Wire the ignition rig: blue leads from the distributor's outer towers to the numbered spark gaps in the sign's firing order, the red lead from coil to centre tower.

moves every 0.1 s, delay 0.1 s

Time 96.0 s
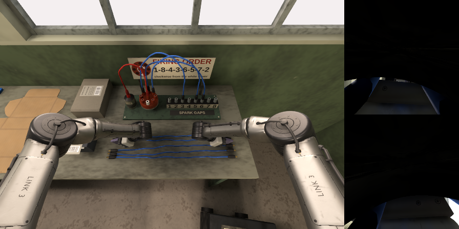C558 R571676324588548501499500600019e580595293 L428676322413549500501500400019e418596291 E500558

R500500500500500500481 L500500500500499500481
hold
hold
hold
hold
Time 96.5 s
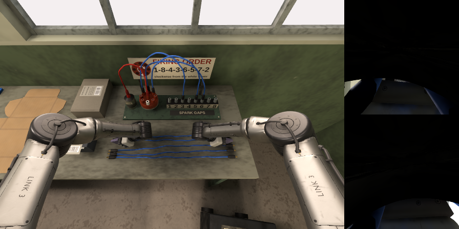C558 R571676324588548501499500600014e580595293 L427676322413549499501500400015e418596291 E500558

hold
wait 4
R500491500501500501500 L500491500501500500500e498491502
R499483501502500502500 L500482501502500498500e492483502
R498481504507501506500 L501479503507500494500e484479500
R497484505512501511500 L501480505512499489500
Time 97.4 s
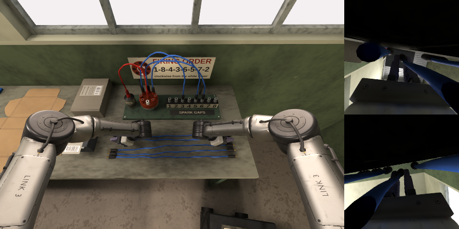C558 R571671324586550502499497600014e584590294 L428671323414551500501503400014e415590292 E500558

R496486505516501515500 L501480506516498485500
R494485507519502517500 L502480507519498482500
R492485510520503519500 L503480510520497481500
R490485512519503519500 L504480512519496481500
R489485514518504519500 L506480513518496481500
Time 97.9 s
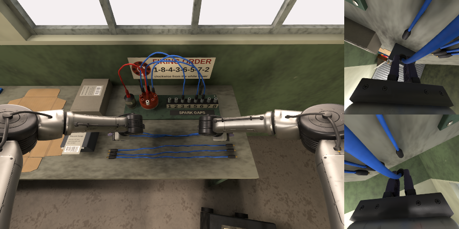C558 R568663328568571520508466594014e598582290 L429660327432571518511534406014e399580287 E500558

R487485515518505520500e520490491 L507481514518495480500
R485486515517506520500e516494492 L508481515517494480500
R483486515516507521500e515497492 L510482515516493479500
R481487514514508522500e514500492 L512483514515492478500
R480488513513509522500e510502494 L513485512513491478500
